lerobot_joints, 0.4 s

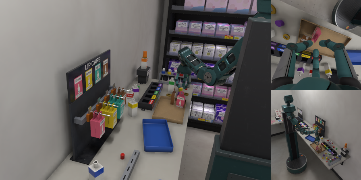R joints -41 31 77 -30 -81 -132, 499 297 160, 0 0 -100, -99 16 0, 23, tips 0 -20 152, 17 10 152, -17 10 152. Torso joints 832. Base. Camera -860 232 708, 88 25 -41, 29 -96 5
{"j1.pos": -41.4, "j2.pos": 31.0, "j3.pos": 77.1, "j4.pos": -30.2, "j5.pos": -81.3, "j6.pos": -132.0, "grip.pos": 16, "thumb_x.pos": 0.0, "thumb_y.pos": -20.1, "thumb_z.pos": 152.4, "index_x.pos": 17.1, "index_y.pos": 9.9, "index_z.pos": 152.1, "middle_x.pos": -17.2, "middle_y.pos": 10.0, "middle_z.pos": 152.2, "t1.pos": 831.9, "forward.pos": 0.0, "left.pos": 0.0, "turn_left.pos": 0.0}

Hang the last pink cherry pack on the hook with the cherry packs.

{"j1.pos": -41.5, "j2.pos": 30.8, "j3.pos": 76.8, "j4.pos": -30.4, "j5.pos": -80.7, "j6.pos": -131.5, "grip.pos": 16, "thumb_x.pos": 0.0, "thumb_y.pos": -19.3, "thumb_z.pos": 152.4, "index_x.pos": 16.6, "index_y.pos": 9.4, "index_z.pos": 152.4, "middle_x.pos": -17.3, "middle_y.pos": 10.1, "middle_z.pos": 152.0, "t1.pos": 831.9, "forward.pos": 0.1, "left.pos": 0.0, "turn_left.pos": 0.0}
